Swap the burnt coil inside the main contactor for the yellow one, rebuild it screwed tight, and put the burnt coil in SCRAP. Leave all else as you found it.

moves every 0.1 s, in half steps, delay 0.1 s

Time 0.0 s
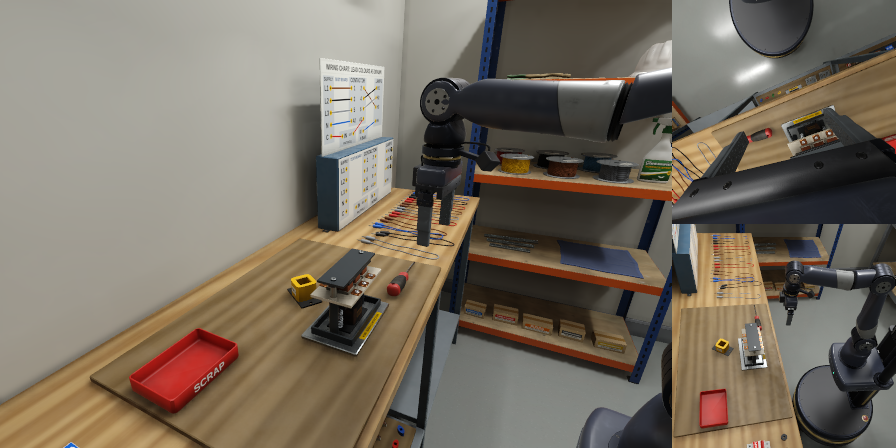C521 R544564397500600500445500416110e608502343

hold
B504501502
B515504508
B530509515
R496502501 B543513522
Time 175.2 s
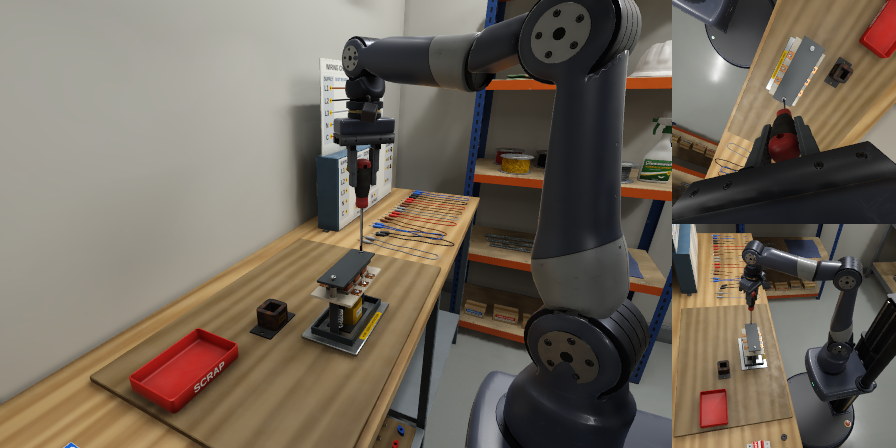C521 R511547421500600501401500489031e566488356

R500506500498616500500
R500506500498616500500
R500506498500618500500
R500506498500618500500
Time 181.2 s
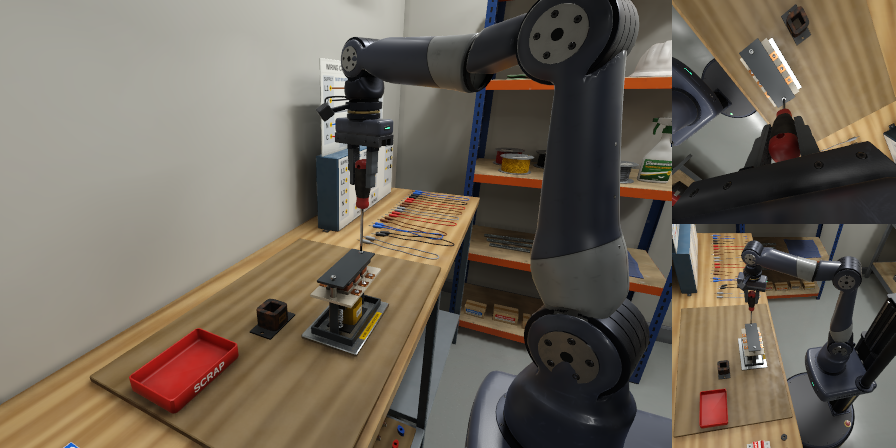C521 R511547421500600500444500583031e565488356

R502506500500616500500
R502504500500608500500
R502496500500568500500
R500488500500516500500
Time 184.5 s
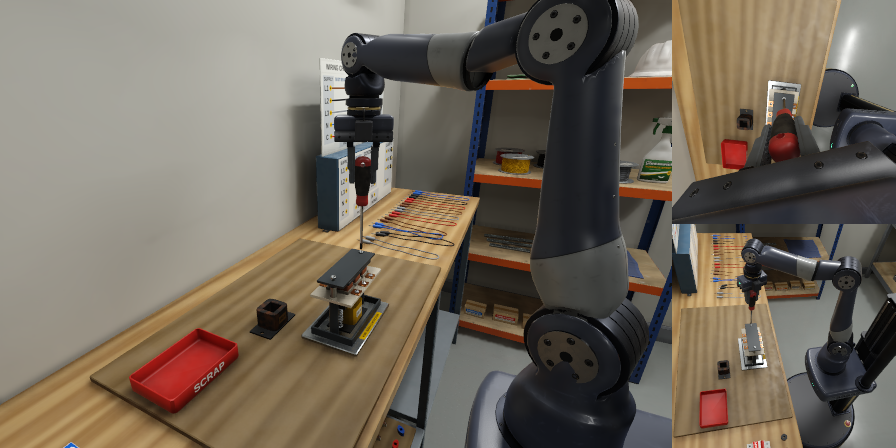C521 R511546421500600500600500494031e565488356

R502512500500548500500
R502506500500592500500
R502506500500614500500
R502506500500616500500
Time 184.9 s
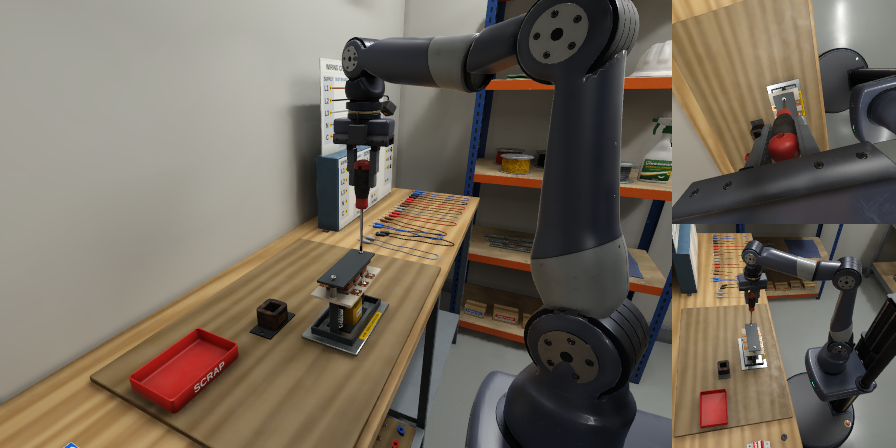C521 R511547421499600500581500441031e566488356

R500506500500616500500
R500506500500618500500
R500506500500618500500
R502506500500616500500
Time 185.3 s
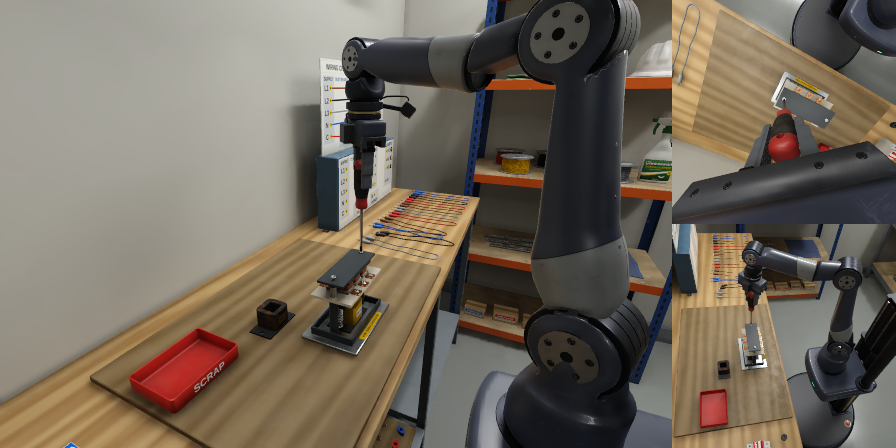C521 R511547421500600500517501401031e566488356

R502506500500616500500
R500504500500616500500
R500504500500618500500
R500504500500618500500
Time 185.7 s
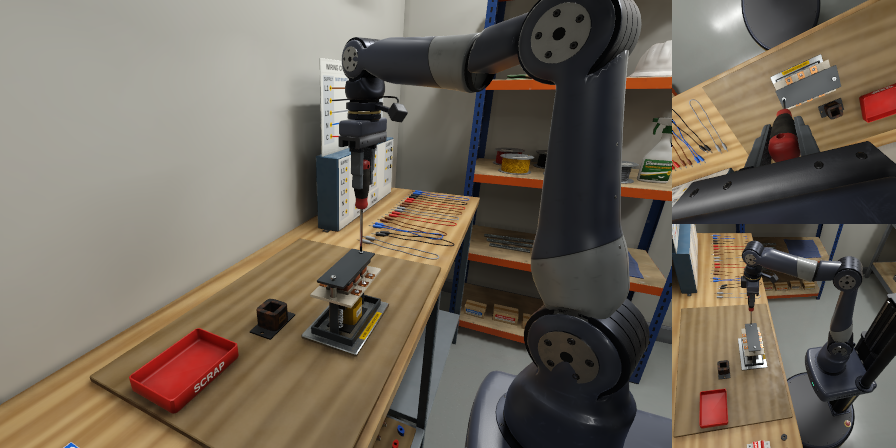C521 R511547421500600501428500431031e566488356

R502504500500614500500
R502504500500616500500
R502504500500616500500
R500504500500618500500
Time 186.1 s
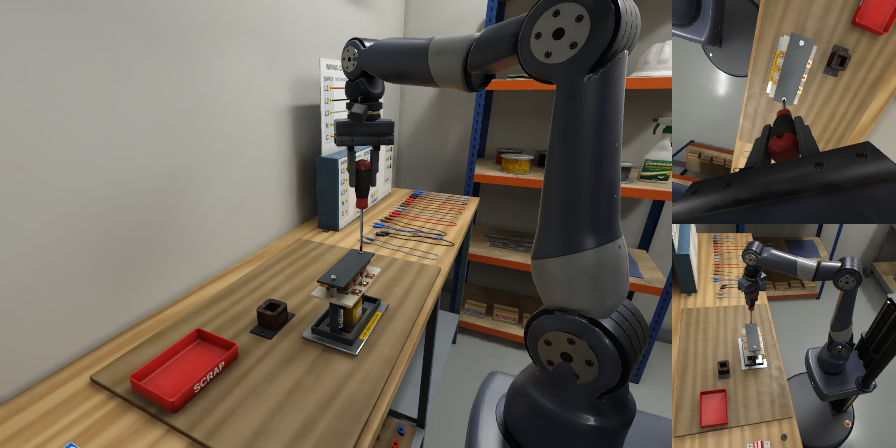C521 R511547421500600501400500499031e566488356

R500504500498616500500
R502504502498614500500
R502504500500616500500
R502504500500620500500
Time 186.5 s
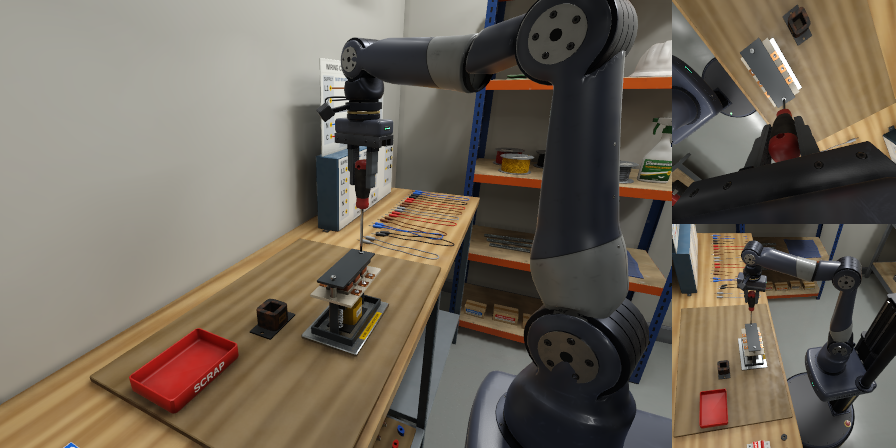C521 R511547421500600500443500582031e565488356

R500504500500620500500
R500500500500486500500
hold
hold
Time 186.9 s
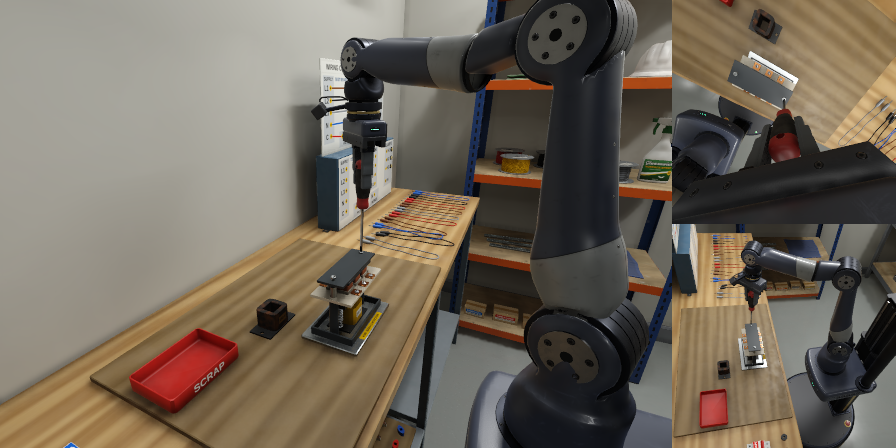C521 R511547421500600500458500591031e565488356

hold
hold
R502500500500508500500
R502496500500516500500
R502484500500514500500
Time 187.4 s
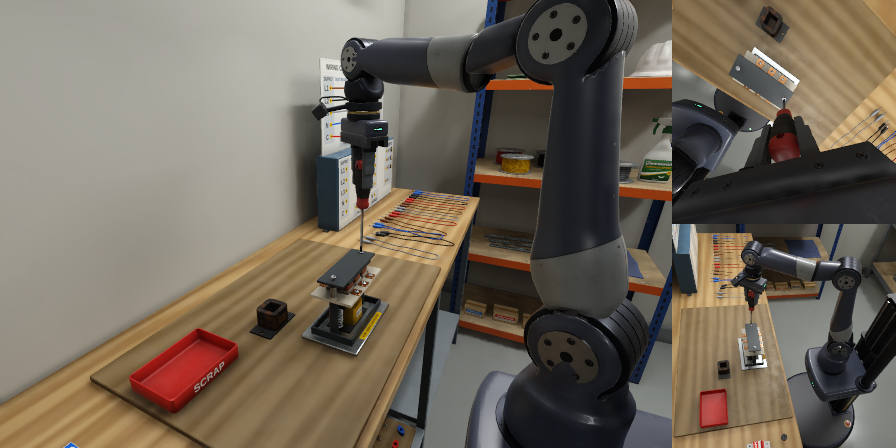C521 R511547421500600500459500591031e565488356

R500474498500502500500
R497480493500474500500
R494490487500446500500
R491494480500418500500
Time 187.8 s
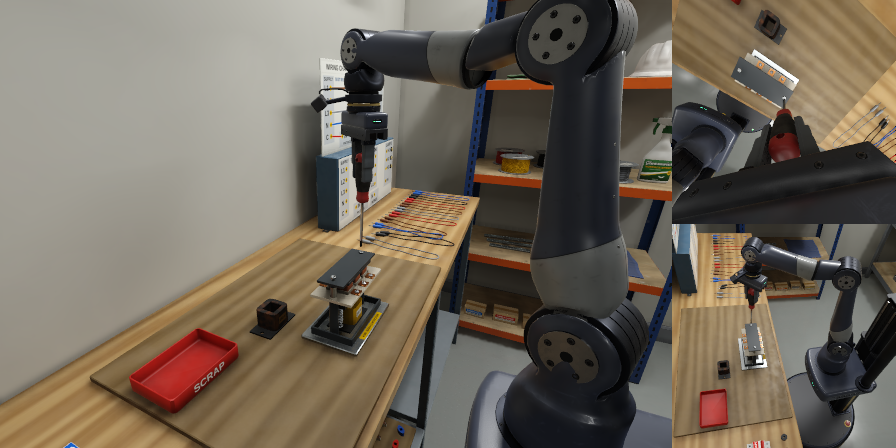C521 R511543420500600500452500588031e565488355

R490494476500398500500
R490494476500390500500
R490494476500388500500
R488492476500388500500
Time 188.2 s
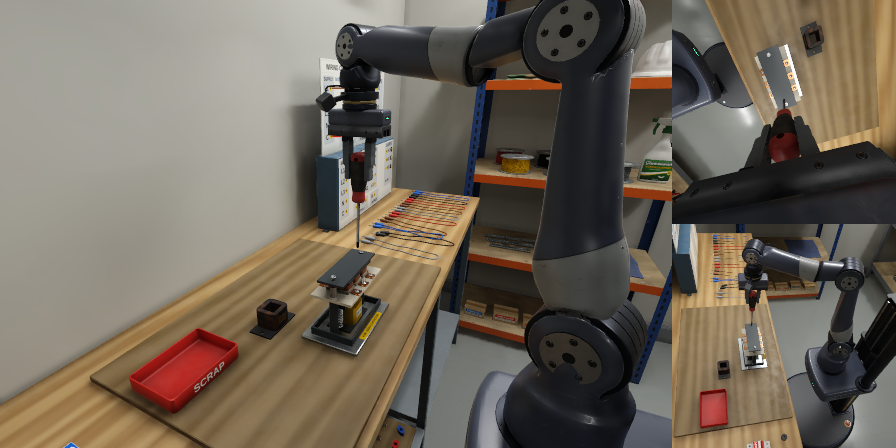C521 R508542415500600500405500530031e566487353

R488492474498386500500
R490494474498388500500
R490494476500388502500
R488492476500388500500
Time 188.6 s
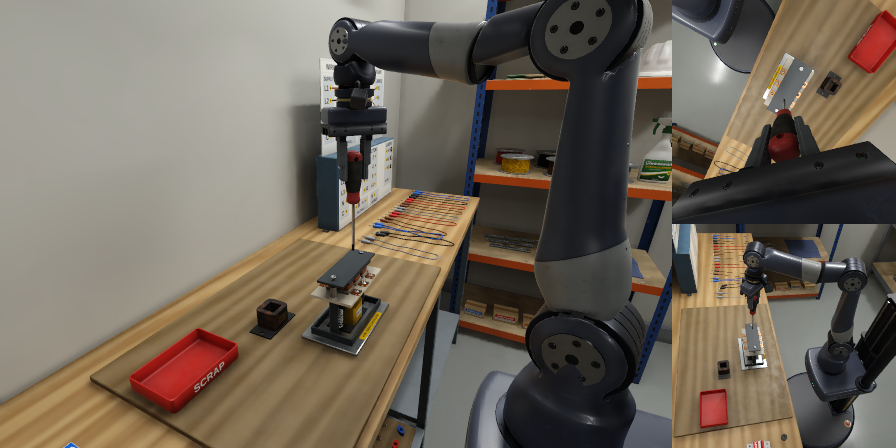C521 R506541409500600500415500447031e567487351

R488494476500388500500
R488494474500386500500
R490494474500388500500
R490494476500390500500
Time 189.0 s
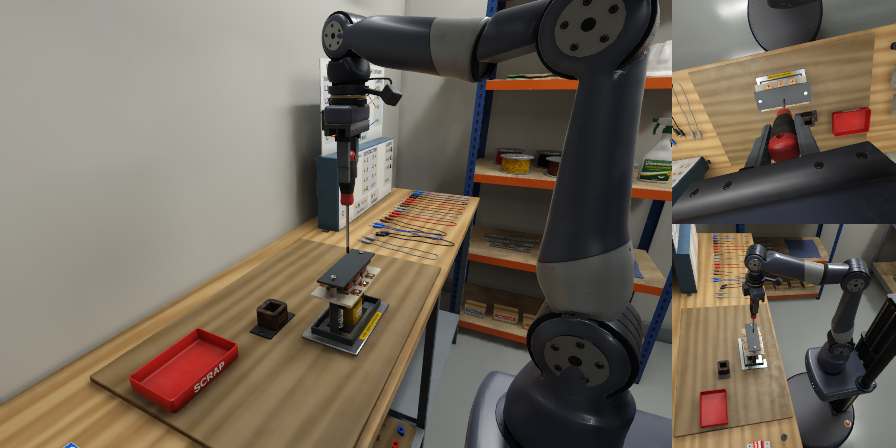C521 R503540404500600500484500401031e567486349

R490492476500386500500
R488492474500386500500
R488494476500388500500
R488494476500386500500
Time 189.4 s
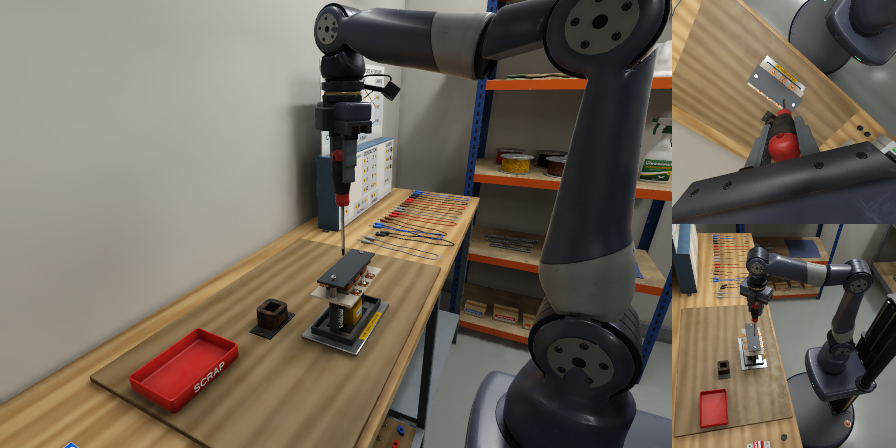C521 R500538398500600500564500423031e568486348

R490494476500386500500
R490494476500390500500
R491494478500402500500
R492494485500428500500
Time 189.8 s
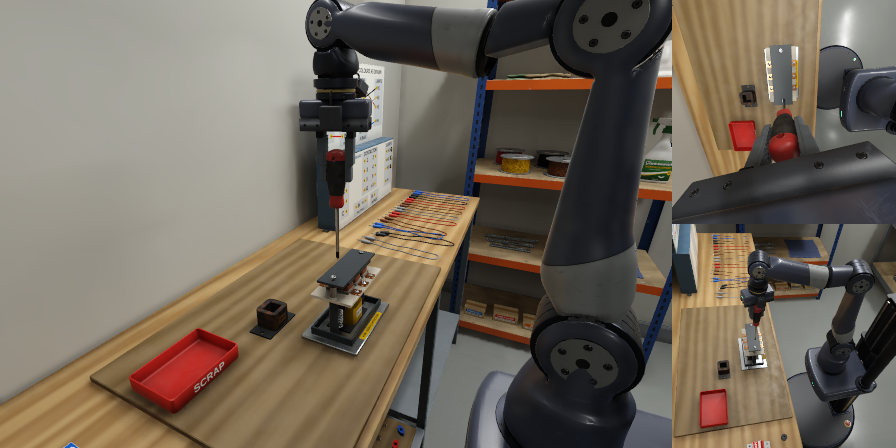C521 R498537393500600500600500496031e568486347

R496496489500454500500
R499498496498478500500
hold
hold
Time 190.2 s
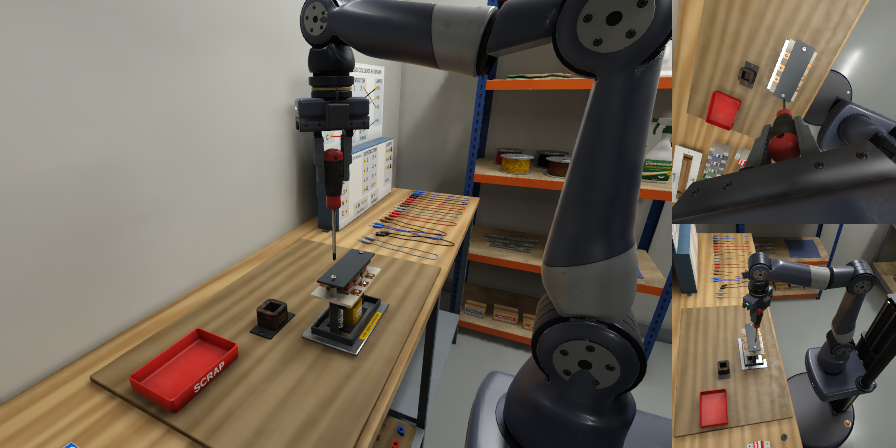C521 R497537391501600500596499526031e568486347

hold
hold
R502514502
R501530504
R501534504502500500500
